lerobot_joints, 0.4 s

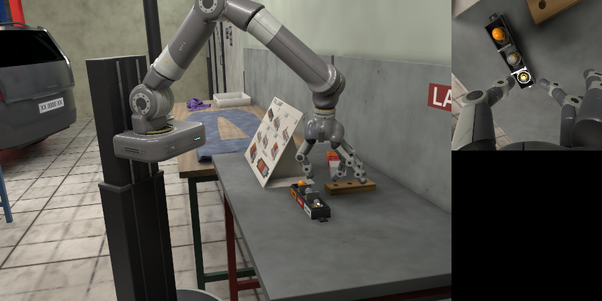R joints -12 36 0 95 -11 60 -23, 611 135 123, -6 6 -100, 97 26 -4, 47, tips 0 -36 176, 30 113 166, 0 35 178, -30 116 164. Torso joints 835. Base. Camera 1049 -925 533, -58 77 -28, 81 58 -6
{"j1.pos": -12.1, "j2.pos": 36.2, "j3.pos": -0.3, "j4.pos": 95.4, "j5.pos": -10.7, "j6.pos": 59.9, "j7.pos": -22.6, "grip.pos": 31, "thumb_x.pos": 0.0, "thumb_y.pos": -36.0, "thumb_z.pos": 175.6, "index_x.pos": 30.3, "index_y.pos": 112.8, "index_z.pos": 165.8, "middle_x.pos": 0.0, "middle_y.pos": 34.8, "middle_z.pos": 178.2, "ring_x.pos": -30.3, "ring_y.pos": 116.3, "ring_z.pos": 163.8, "t1.pos": 834.7, "forward.pos": 0.0, "left.pos": 0.0, "turn_left.pos": 0.0}

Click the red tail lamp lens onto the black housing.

{"j1.pos": -12.8, "j2.pos": 39.4, "j3.pos": 5.8, "j4.pos": 86.0, "j5.pos": -6.7, "j6.pos": 67.7, "j7.pos": -26.1, "grip.pos": 50, "thumb_x.pos": 0.0, "thumb_y.pos": -50.4, "thumb_z.pos": 175.4, "index_x.pos": 30.3, "index_y.pos": 124.3, "index_z.pos": 157.3, "middle_x.pos": 0.0, "middle_y.pos": 48.8, "middle_z.pos": 178.0, "ring_x.pos": -30.3, "ring_y.pos": 124.3, "ring_z.pos": 157.8, "t1.pos": 834.7, "forward.pos": 0.0, "left.pos": 0.0, "turn_left.pos": 0.0}
